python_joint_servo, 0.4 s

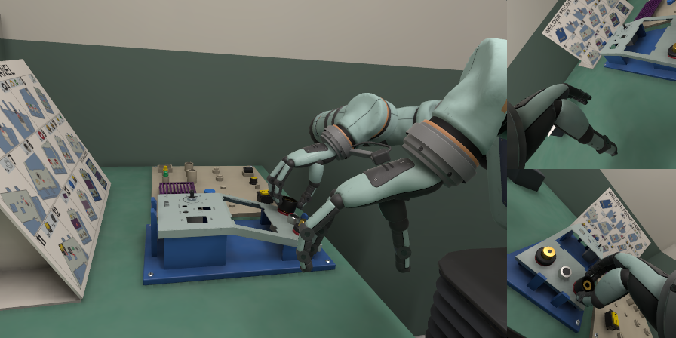R joints 70 63 -41 143 78 -120 118, 501 -147 54, 24 3 -97, 97 5 25, 29, tips 14 19 105, 20 60 105, 5 61 105. L joints 120 76 -83 132 98 -87 105, 503 133 103, 0 -1 -100, -99 15 0, 81, tips 13 10 103, 17 -88 105, 3 -88 105. Torso joints 103. Base. Camera 661 447 294, -15 -94 -29, -99 13 7
right.servo_j([1.229, 1.102, -0.710, 2.497, 1.364, -2.099, 2.063])
right.gripper.move(0.029)
right.move_thumb(0.014, 0.019, 0.105)
right.move_index(0.020, 0.060, 0.105)
right.move_middle(0.005, 0.061, 0.105)
left.servo_j([2.100, 1.332, -1.441, 2.307, 1.703, -1.515, 1.837])
left.gripper.move(0.081)
left.move_thumb(0.013, 0.010, 0.103)
left.move_index(0.017, -0.088, 0.105)
left.move_middle(0.003, -0.088, 0.105)
torso.move(0.103)
base.move(0.000, 0.000, 0.000)

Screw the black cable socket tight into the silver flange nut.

right.servo_j([1.030, 1.235, -0.466, 2.370, 1.470, -1.376, 0.795])
right.gripper.move(0.034)
right.move_thumb(0.014, 0.017, 0.105)
right.move_index(0.020, 0.063, 0.105)
right.move_middle(0.005, 0.064, 0.105)
left.servo_j([2.099, 1.331, -1.442, 2.306, 1.702, -1.515, 1.836])
